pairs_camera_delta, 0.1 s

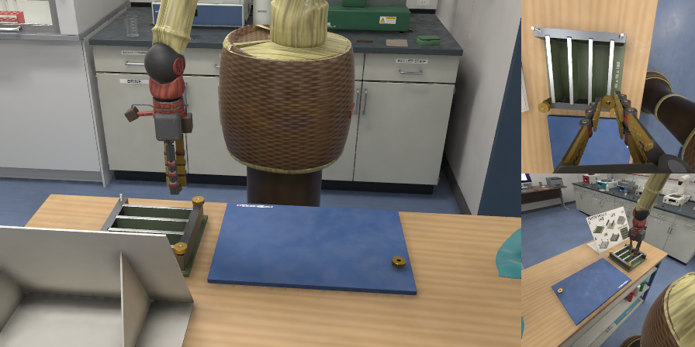R -193 19 1283, 0 88 47, -1 -47 88, 26. Base. Camera 749, 0 -88 -48

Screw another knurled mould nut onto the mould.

position x=-56 y=-7 z=+12 rotation rx=+0.1 ry=-7.3 rz=-3.3 grip=-26 | base forward=+0 left=+0 turn_left=+0.0
